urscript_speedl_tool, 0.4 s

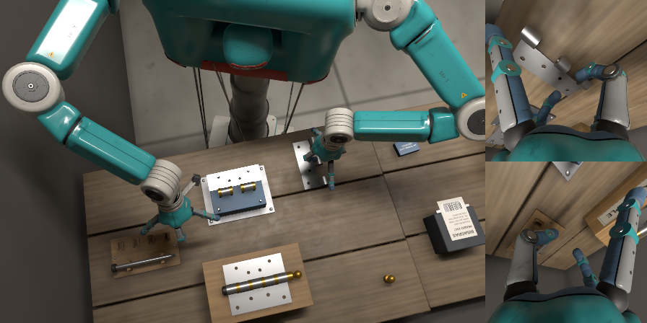R -158 938 143, 6 95 -30, 19 -30 -93, 35, tips 0 -24 123, 92 0 112, 0 24 123, -95 0 109. L 229 1023 355, 0 100 -5, 98 1 20, 33, tips 0 26 112, 93 0 111, 0 -20 109, -93 0 111. Base. Camera 1943, 0 95 32, 100 0 0

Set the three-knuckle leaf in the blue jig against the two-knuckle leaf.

speedl(in_tool([-0.174, 0.155, -0.032, -0.47, -0.18, 0.00]), a=5) # right
rq_move(183) # right
set_thumb([0.000, 0.000, 0.000]) # right
set_index([0.000, 0.000, 0.000]) # right
set_middle([0.000, 0.000, 0.000]) # right
set_ring([0.000, 0.000, 0.000]) # right
speedl(in_tool([0.013, -0.001, 0.024, -0.01, 0.03, 0.00]), a=5) # left
rq_move(188) # left
set_thumb([0.000, -0.009, -0.005]) # left
set_index([0.003, 0.000, -0.001]) # left
set_middle([0.000, -0.011, 0.006]) # left
set_ring([-0.003, 0.000, -0.001]) # left
set_base([0.000, 0.000, 0.000])
